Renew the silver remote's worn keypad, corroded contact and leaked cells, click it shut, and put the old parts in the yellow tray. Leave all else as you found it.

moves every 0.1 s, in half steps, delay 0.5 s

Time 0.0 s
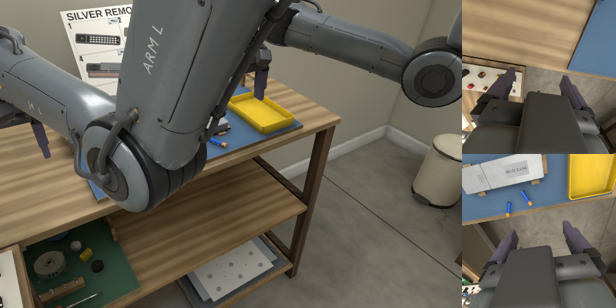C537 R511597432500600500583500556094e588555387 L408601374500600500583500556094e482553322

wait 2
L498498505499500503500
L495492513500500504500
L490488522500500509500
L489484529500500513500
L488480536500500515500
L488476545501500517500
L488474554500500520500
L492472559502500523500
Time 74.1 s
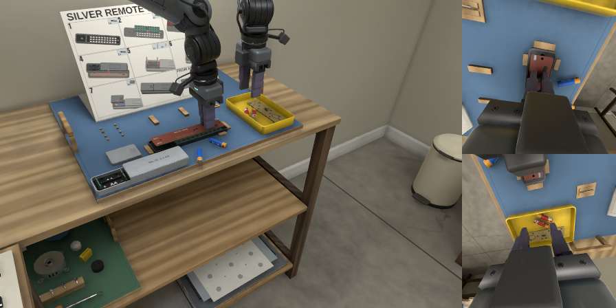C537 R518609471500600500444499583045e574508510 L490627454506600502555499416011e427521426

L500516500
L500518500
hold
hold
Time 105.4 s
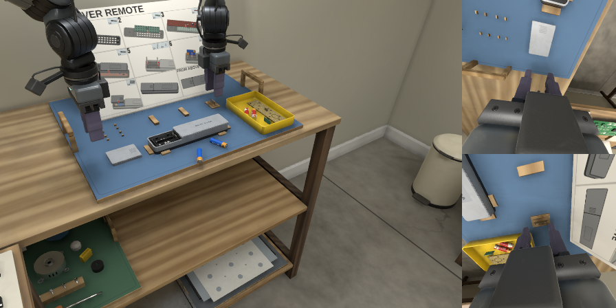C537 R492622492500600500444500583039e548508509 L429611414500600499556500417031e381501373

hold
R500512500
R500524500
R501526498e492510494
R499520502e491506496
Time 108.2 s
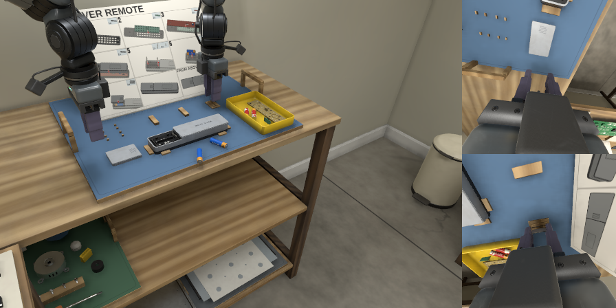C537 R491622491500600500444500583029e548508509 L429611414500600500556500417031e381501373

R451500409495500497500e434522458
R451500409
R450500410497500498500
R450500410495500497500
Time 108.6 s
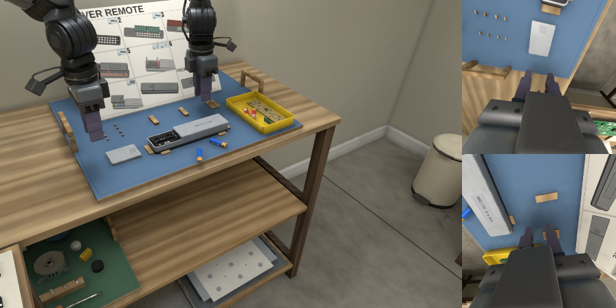C537 R482619475502600497444503583029e535511504 L429611413500600499556500417031e381501373

R451500411495500497500
R452504417497500498500
R460508427497500498500
R474516453
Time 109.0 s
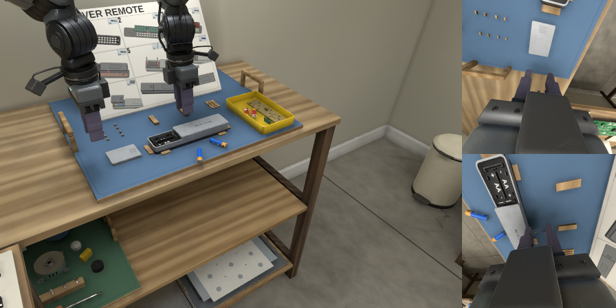C537 R471620455504600494444507583029e521516493 L429611414500600499556500417031e381501373

R489524481
R498518496
hold
hold
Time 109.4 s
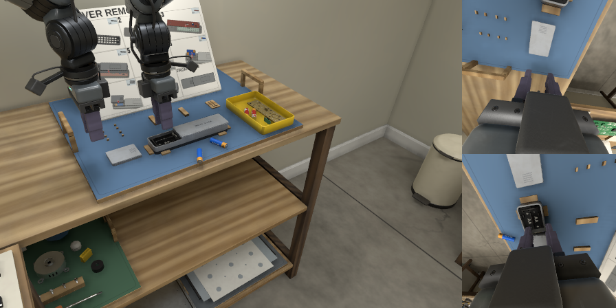C537 R460620436507599491444511582029e509520479 L429611413500600499556500417031e381501373

hold
hold
R499502502500502500500
R499504502500506500500
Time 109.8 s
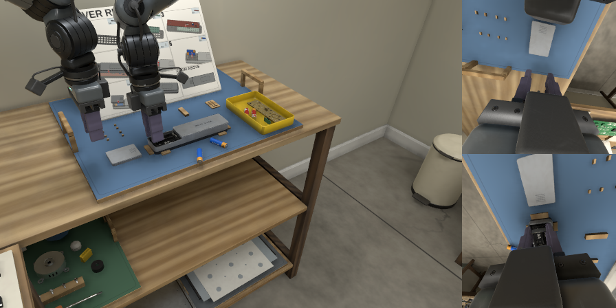C537 R458624432507599490444512582029e507522476 L429611414500600499556500417031e381501373

hold
R500502500
R500504500
hold
R500502500500496500500e494494498
R499504502500494500500
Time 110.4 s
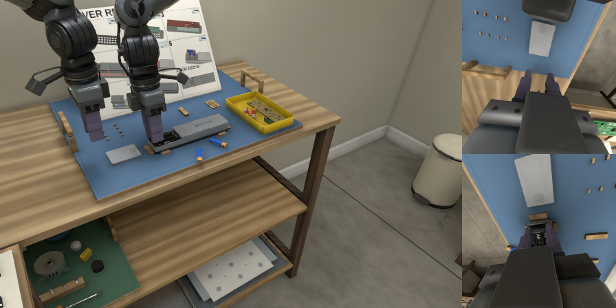C537 R458624432507599490447512584029e507522476 L429611413500600500556500417031e381501373

R499504502505496503500
R500506500510500507500
R500508500513500509500
R501508498513500509500
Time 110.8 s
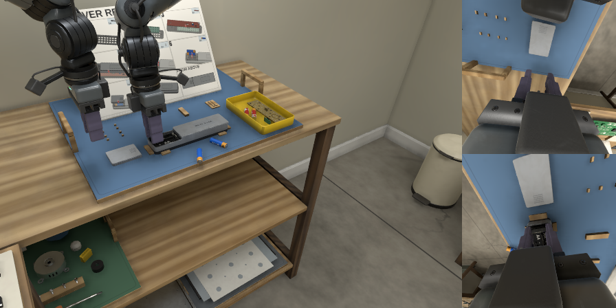C537 R458625432507599490447512584029e507522476 L429611414500600500556500417031e381501373

R501508498508500506500
hold
R500506500
hold
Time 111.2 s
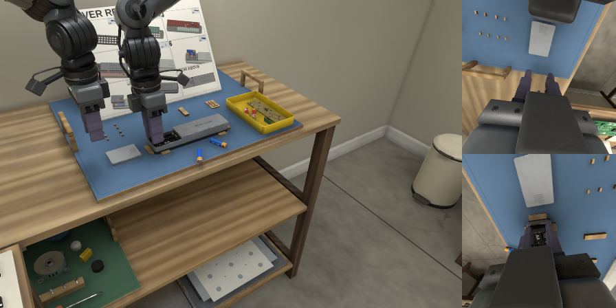C537 R458625432504600496444506583029e507522475 L429611413500600499556500417031e381501373

hold
R500500500498500499500
R500494500495500497500
R500492500487500494500
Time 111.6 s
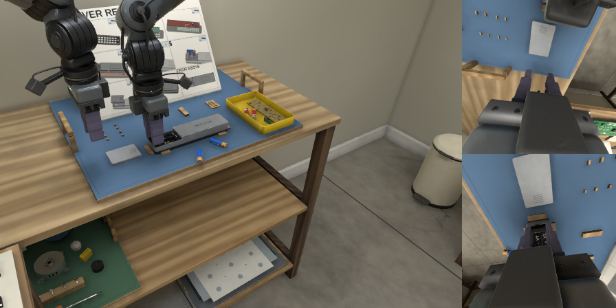C537 R458625432501600500444500583029e507522475 L429611414500600500556500417031e381501373

R500494500482500490500
R500496500487500491500
hold
hold
R502502501
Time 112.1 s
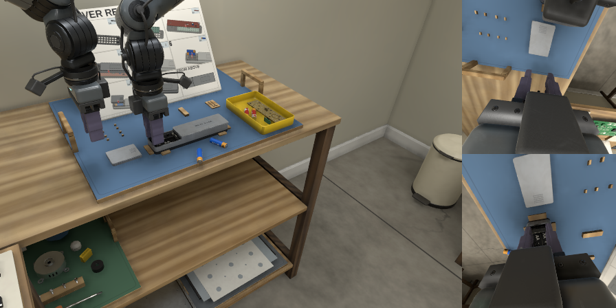C537 R458624432502600497444503583029e507522476 L429611413500600499556500417031e381501373

hold
hold
R500502500500498500500
R500504500500496500500
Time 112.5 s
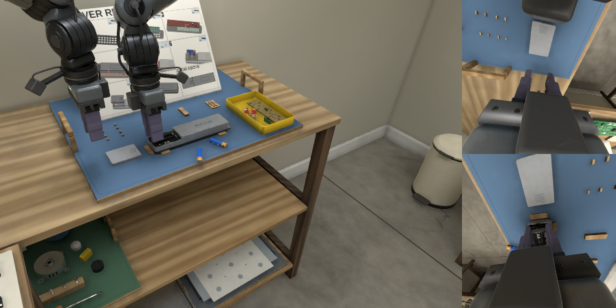C537 R458624432507599490444512582029e507521476 L429611413500600500556500417031e381501373

hold
R500502500
R500504500
hold
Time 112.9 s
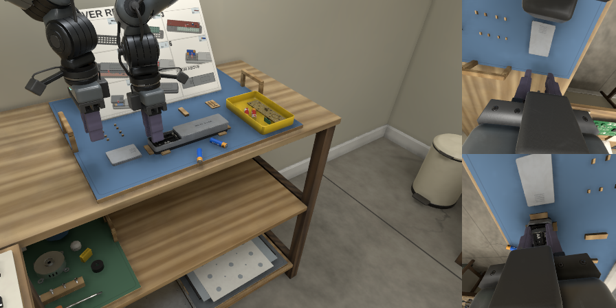C537 R458624432507599490444512582029e507522476 L429611414500600500556500417031e381501373

R499504502500502500500
R499504502500504500500
R497504501505502503500
R497506501510500507500
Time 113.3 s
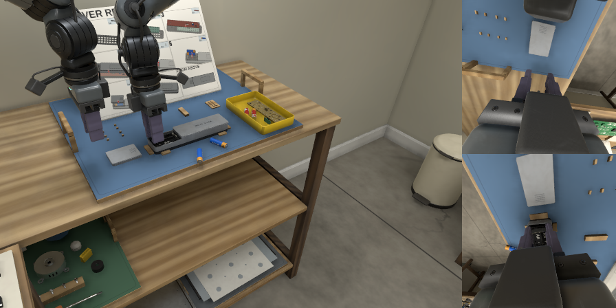C537 R458625432507599490443512581029e507522476 L429611414500600500556500417031e381501373

R498508499513500509500
R500508500513500509500
R500508500507500507500
hold
R500506500
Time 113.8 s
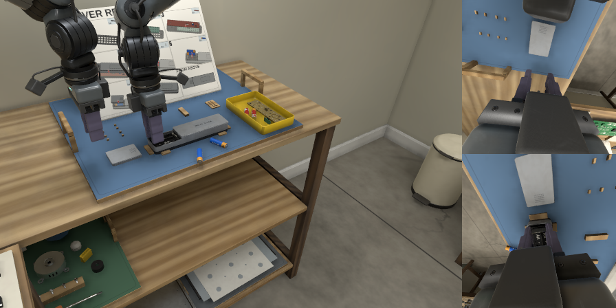C537 R458625432506600493444509582029e507522475 L429611414500600500556500417031e381501373

hold
hold
R500500500
R500494500495502497500
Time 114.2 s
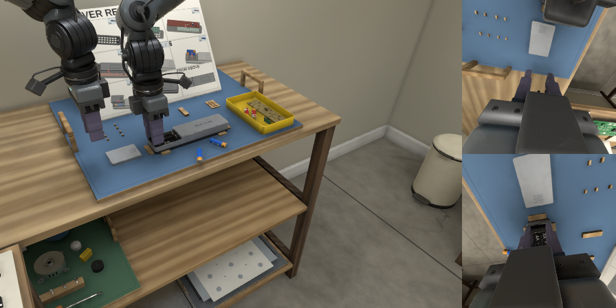C537 R458625432500600500444500583029e507522475 L429611414500600500556500417031e381501373

R500492500487502491500
R499494502483500489500
R500496500488500492500
hold
hold
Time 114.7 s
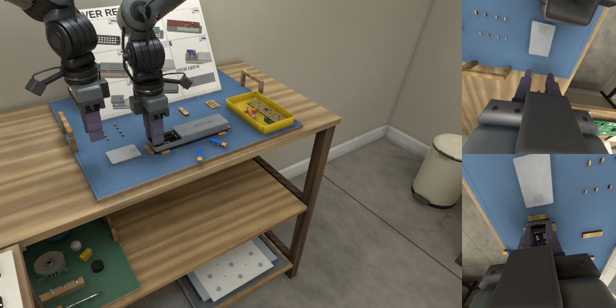C537 R458625432501600498444502583029e507522476 L429611413500600499556500417031e381501373

hold
R500502500500502500500
R500504500
R500506500500502500500
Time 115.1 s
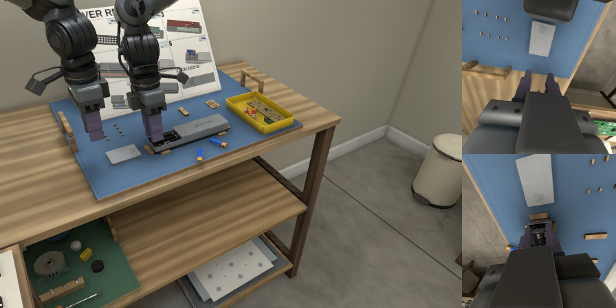C537 R458624432507599490445512583029e507522476 L429611413500600500556500417031e381501373

hold
R500504500
hold
R499502502500498500500
R498502503
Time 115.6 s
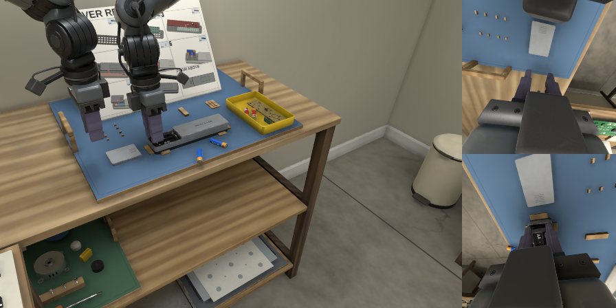C537 R458624432507599490446512583029e507522476 L429611414500600500556500417031e381501373

R499502502505498503500
R500502500510498507500e497496501
R501504498513500509500
R501504498513500509500
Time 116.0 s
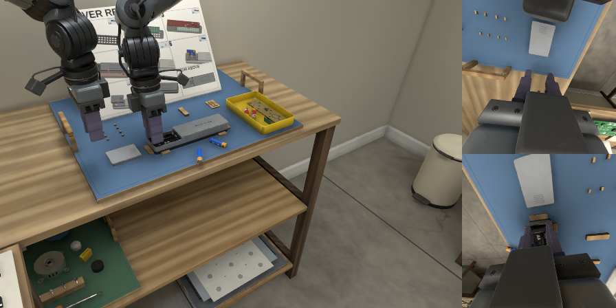C537 R458625432507599490446512583029e507522475 L429611413500600499556500417031e381501373

R501502498508500506500
hold
R500500500
hold
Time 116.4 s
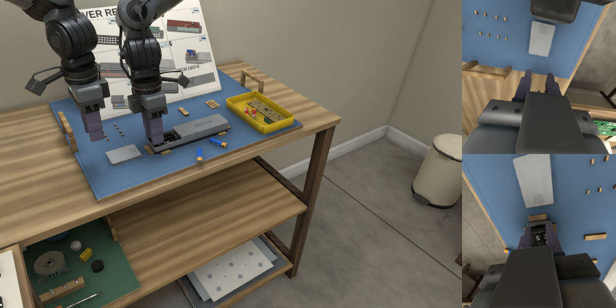C537 R458626432502600496445504583029e507522475 L429611414500600500556500417031e381501373

hold
R500502500
R500504500500500500510
hold
hold
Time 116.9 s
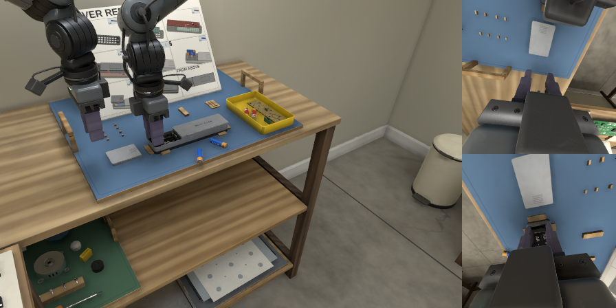C537 R458626432500600500444500583029e507522475 L429611413500600499556500417031e381501373

hold
R500496500
R502478501
R508462503500506500497
R534466506500530500500
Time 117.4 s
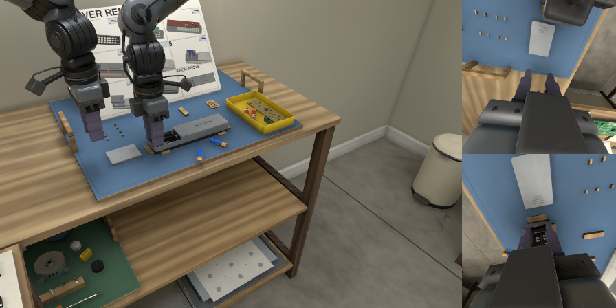C537 R458626432500600500444500583039e507523475 L429611413500600499556500417031e381501373

R567482509500554500500e550514541
R586494512500566500497e566524542
R590498513500572500494e577528540
R591502511498576499500
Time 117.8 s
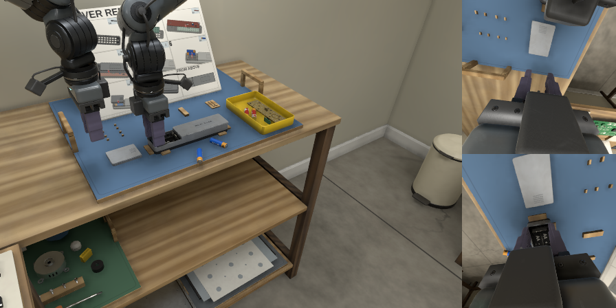C537 R458623432500600500445500583039e508521477 L429611413500600499556500417031e381501373

R592502514498574499497
R588502513500572500500
R581504512500566500500
R553512507500544500500
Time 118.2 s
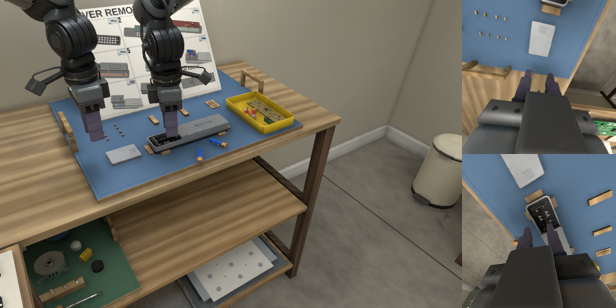C537 R473619434499600500483499599030e522526487 L429611413500600500556500417031e381501373

R524520504500520500500e522506503
R507514500500506500500
R502504501
hold
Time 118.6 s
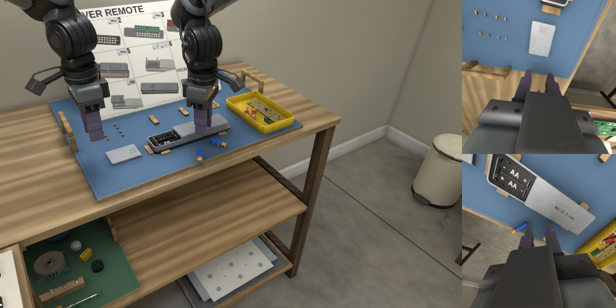C537 R493619437500600500538500592027e541531492 L429611414500600500556500417031e381501373

hold
hold
hold
hold
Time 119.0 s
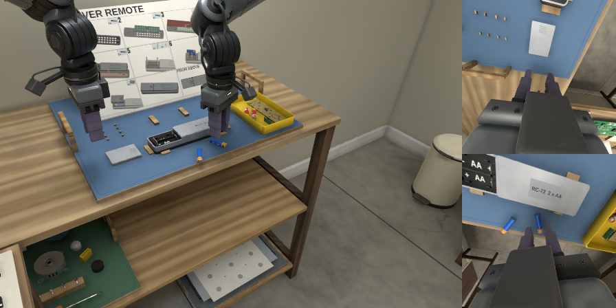C537 R498622438499600500552500585027e545532493 L429611413500600500556500417031e381501373

hold
R497500501
hold
R500500500
hold
R501510498500502500500
R501526498
R501536498500502500500
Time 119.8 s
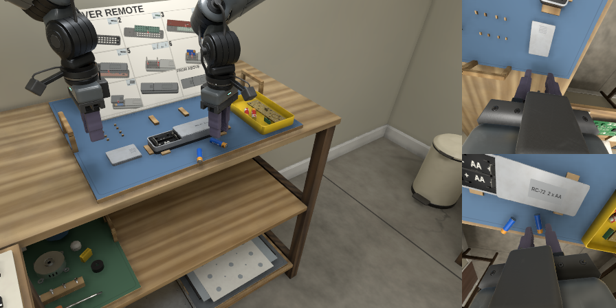C537 R498622438499600500552500586027e544532492 L429611414500600499556500417031e381501373

R501534498
R498524499
hold
R500502500
hold
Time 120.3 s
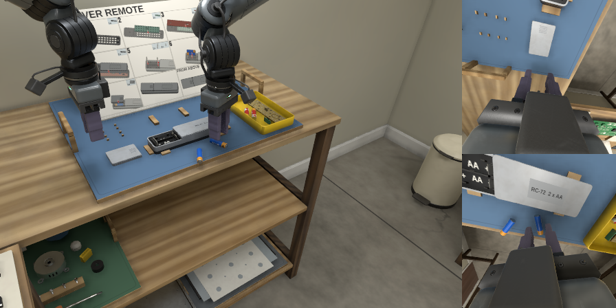C537 R498626438500600500553500585027e545534491 L429611413500600499556500417031e381501373

R502500501500500500495
R500500500
hold
hold
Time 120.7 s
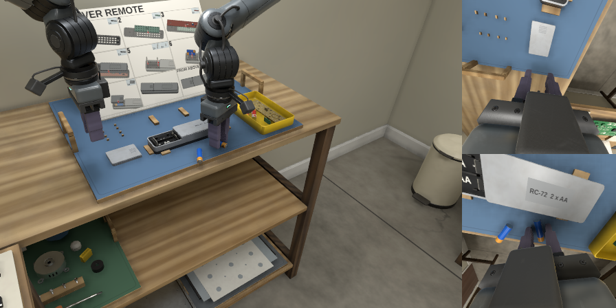C537 R498630437499600500553500585027e546535490 L429611414500600500556500417031e381501373

hold
R500500500500500500495
hold
R500500500500500500495
hold
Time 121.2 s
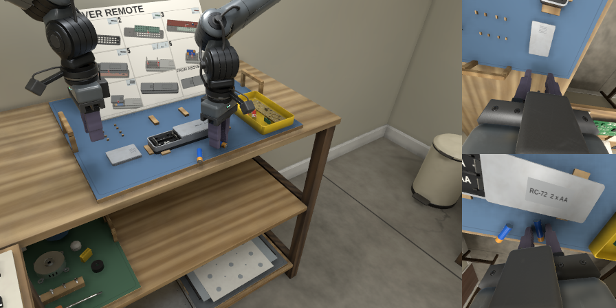C537 R498630437499600500553500585022e546535490 L429611413500600500556500417031e381501373

R500500500500500500496
hold
hold
hold
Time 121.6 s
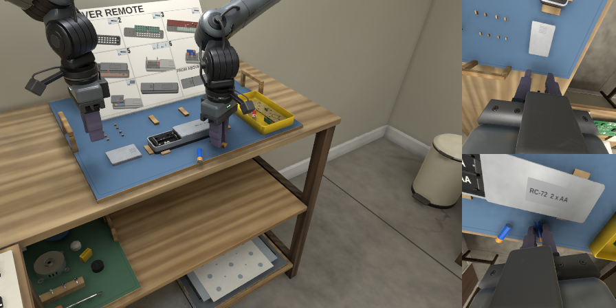C537 R498630437499600500553500585013e546535490 L429611414500600500556500417031e381501373

hold
R500482500
R500462500
R490452500499492497500e476482508
R478450500499480494500e449474507
R453466497500460490500e406458499
R435488497500440486500e369440486
R423498499501432484500e362430469
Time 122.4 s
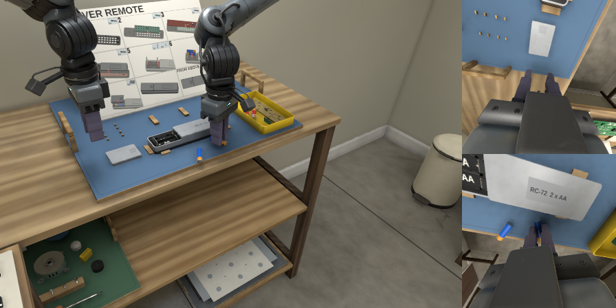C537 R498626437499600500553500585013e546534491 L429611413500600500556500417031e381501373

R424500502501432484500e382444454
R427500501500432486500e407462444
R428498500500432486500
R428498500502434487500
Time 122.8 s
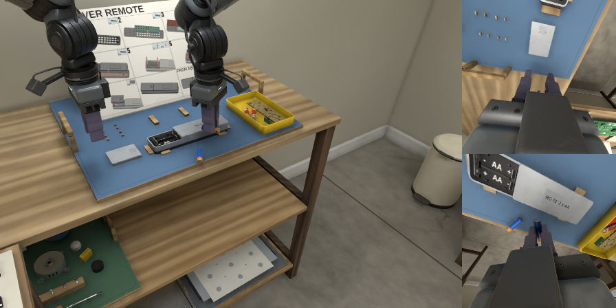C537 R489619437506600501526498597013e527525491 L429611414500600499556500417031e381501373

R432500500501442488500
R457510500501460491500
R480516501501480496500
R494512501
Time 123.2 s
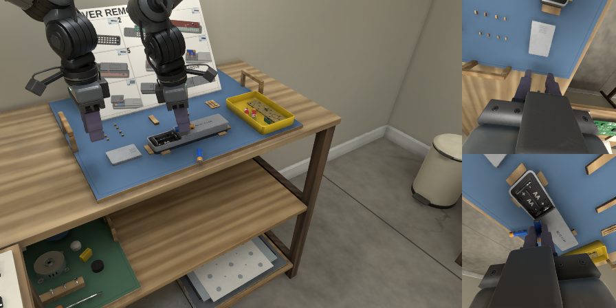C537 R472619437516598507473497596013e504515479 L429611414500600499556500417031e381501373

hold
hold
hold
R500506500
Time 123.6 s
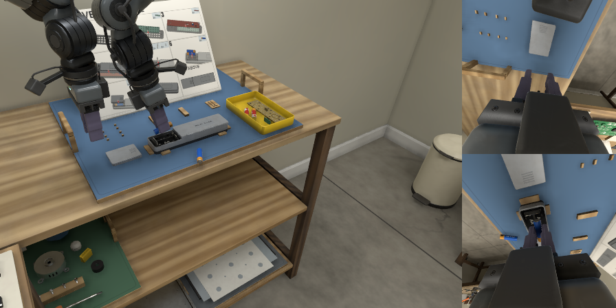C537 R462621437520597513445500583013e495513466 L429611413500600499556500417031e381501373

R502510501
R500512500
R500512500
R498510499499500502500
R500508500497500505500
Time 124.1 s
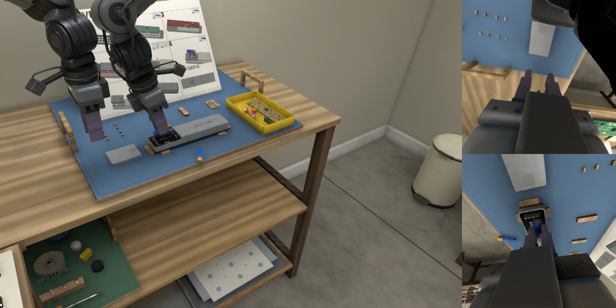C537 R462622437520597513445500583013e495514466 L429611414500600500556500417031e381501373

R502508501491498513500
R500506500487498520500e547514563
R500506500484500523500
R500506500484502523500e557514563
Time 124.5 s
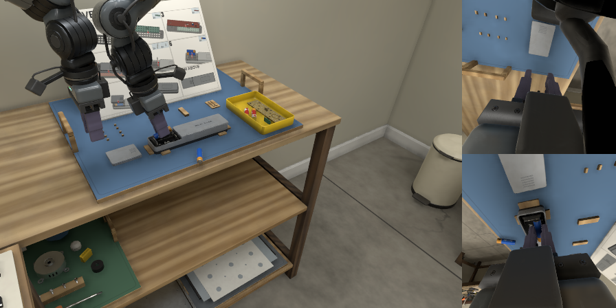C537 R462624437520597513445500583013e496515465 L429611413500600499556500417031e381501373

R500502500490500515500
hold
hold
hold
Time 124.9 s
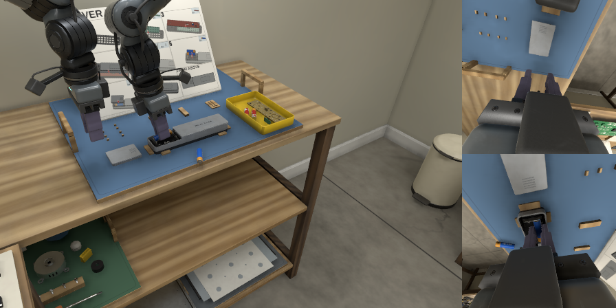C537 R462626437509599506444500583013e504517476 L429611414500600500556500417031e381501373

hold
hold
R500500500500500500510
R500500500500500500507
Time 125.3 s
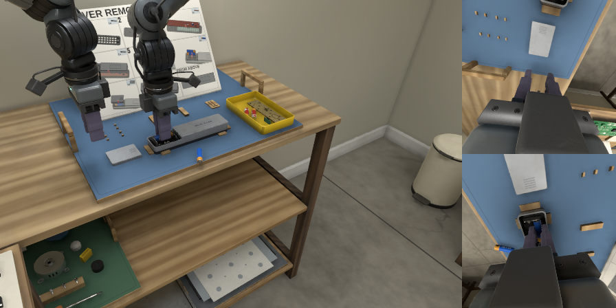C537 R462626437500600500444500583013e508518481 L429611413500600499556500417031e381501373

hold
hold
hold
hold
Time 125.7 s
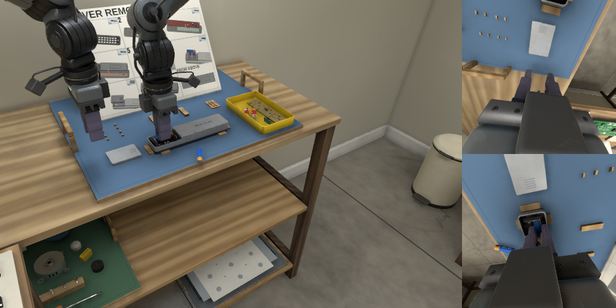C537 R462626437500600500444500583013e508518481 L429611414500600500556500417031e381501373

hold
R500486500
R502466501
R514464493500482500500
